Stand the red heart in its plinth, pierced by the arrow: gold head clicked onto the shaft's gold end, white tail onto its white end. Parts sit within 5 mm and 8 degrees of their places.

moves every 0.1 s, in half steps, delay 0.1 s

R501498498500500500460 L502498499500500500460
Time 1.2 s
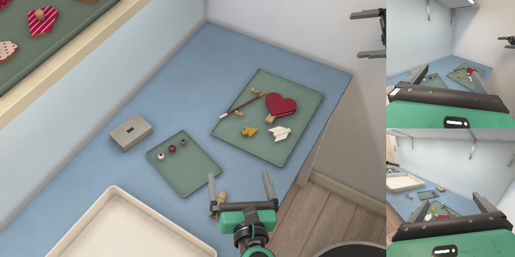C552 R605681469400507499497465594110e712658397 L518690368491507599599511508110e604676270

R492504491501498496460 L508504502498504501460
R480514484503496490460 L518512509491508503461
R456530472504490478460 L533524524481518507500
R431548459506486466460 L549536537469526512500
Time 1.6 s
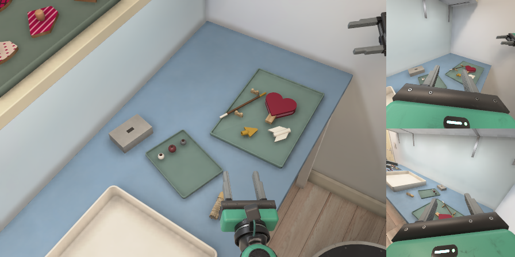C552 R602683467401511498494465593059e712657398 L520691370495511599599513504056e604676269

R413560447506482458475 L560546545463534514500
R408564444507482456500 L566550546460536515500
R407564441507480454500e463500620 L568552545458538515500
R409564442508480452500e431518601 L568552545458538515500
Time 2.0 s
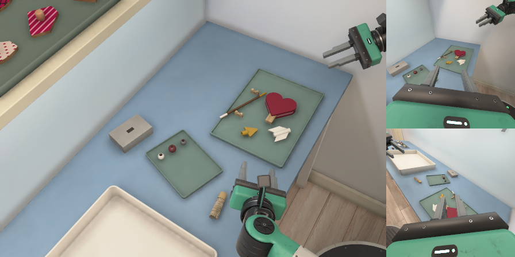C552 R583695457409540486472466590024e712655416 L532701379515537592595520476056e595675267

R408564444508480452500e403534576 L566552544458538517500
R410564444508480450500 L567552543459538517500
R414562445508482452500 L563548539460538515500
R419558449507482454500 L562544537461536513500
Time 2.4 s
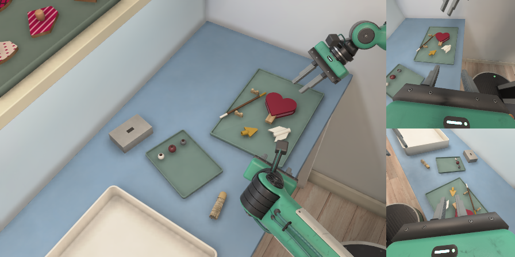C552 R564709445431568476448476582024e694661433 L546713388531564570582519446056e585674273

R433546457506486464500 L549534531467530511500
R453532469503490474500 L536526521476522510500
R476516483503494484500 L521514508488512507500
R492504491 L512502501
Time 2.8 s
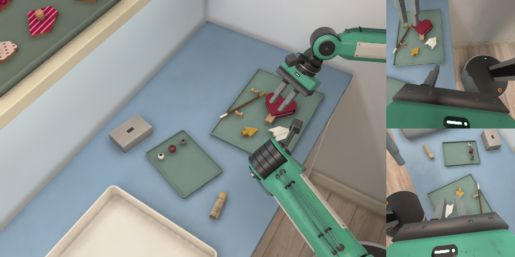C552 R551719437451583473436487576024e671668437 L555720394537580548568512428056e578672284

L505498497
hold
hold
hold
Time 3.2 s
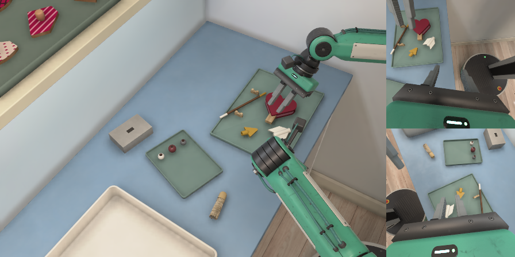C552 R550719437452584473436487575024e668668437 L556720394537580547568512427056e578672285

hold
hold
R502496494 L503496497
hold
hold
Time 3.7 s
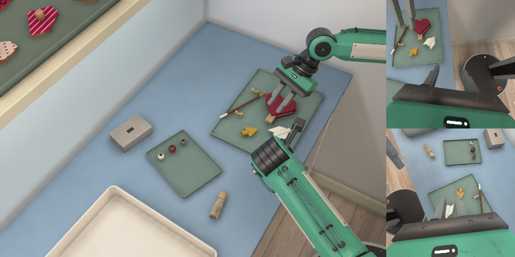C552 R550719437452584473436487575024e668668437 L555720395537580547568512427056e578672285

hold
B501500499
B509497491
B522492478
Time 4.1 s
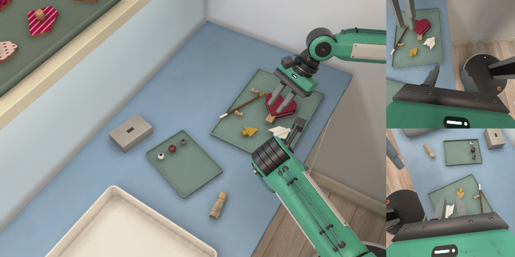C552 R550719437452584473436487576024e668668437 L556720395537580547567512427056e577672285

B536487465
B545483455
B550481451
L499500502498500499500 B548481452
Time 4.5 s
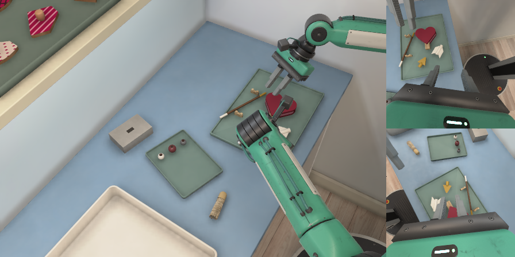C552 R549719457450584479444487582024e667668444 L550720415542580543559512420056e563672301

B543483457
B531488468
B517494482
hold
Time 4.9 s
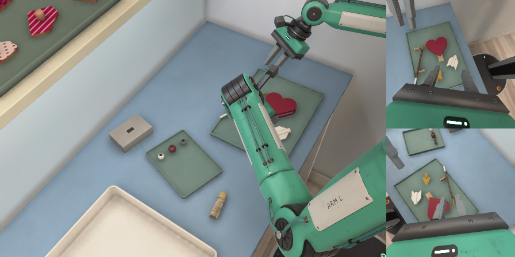C552 R551719479448584483453488587024e667668453 L547720436546580538551511415056e546672324

hold
hold
R499500502
hold
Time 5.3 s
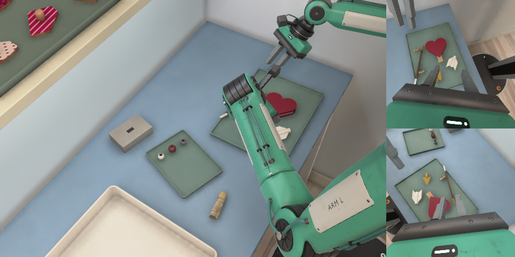C552 R552718479447584485454487588024e667668454 L548720436546580538550512414056e545672325

hold
hold
hold
hold
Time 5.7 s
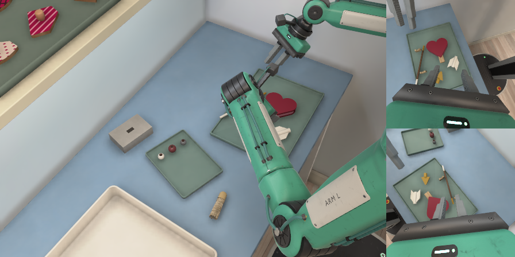C552 R552719480447584484454487588024e667668454 L547720438546580537550511414056e545672326

hold
R491512495499498498500 L504512501498502501500
R479528492500496494500 L511526505494506505500
R465552484500494487500 L521550508489512509500
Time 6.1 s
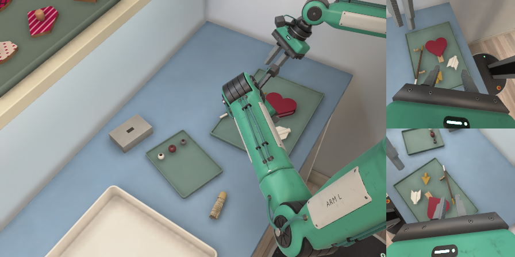C552 R551720479448584483453488587024e666668454 L548722438546581536549511414056e545672326

R452570480499490483500 L526566510484516512500
R447580476497490480500 L528574510482516511500
R448578478497490480500 L528574510482516511500
R461560482498492485500 L523558507486514511500
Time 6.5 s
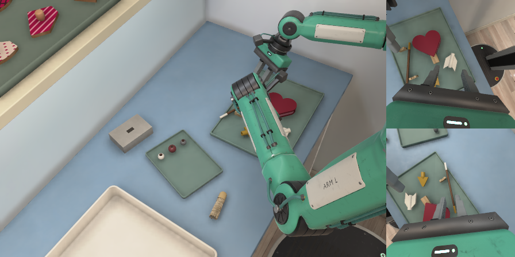C552 R540736475460589479446496584024e651671455 L553736440543588522539504408056e546671336

R474536488499494489500 L516538503491510508500
R490516491 L506516500
hold
R501498496 L501498496500500500500
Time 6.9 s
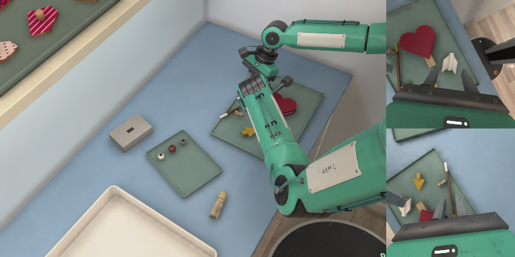C552 R536743473467591477443500582024e639671455 L556743441540591514533500406056e547670343

hold
hold
hold
R497506495 L502506499
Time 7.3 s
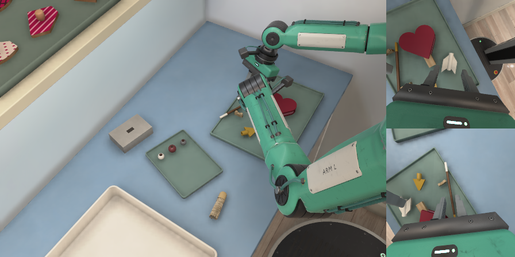C552 R536743473467591477443500582024e639671455 L556743441540591514533500406056e547670344

R495518494 L506518500
R492532491 L510532503
R488540490 L510542503
R488542490 L511542505
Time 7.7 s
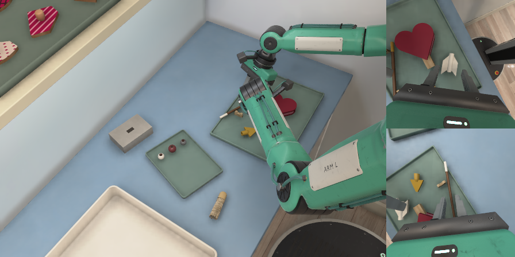C552 R534748472467591477443500582024e637671454 L557748442540591514533500406056e549669345

R490536491500498500500 L510536503
R495526494 L508524500
R497514495500500500500 L505514497
L503506497
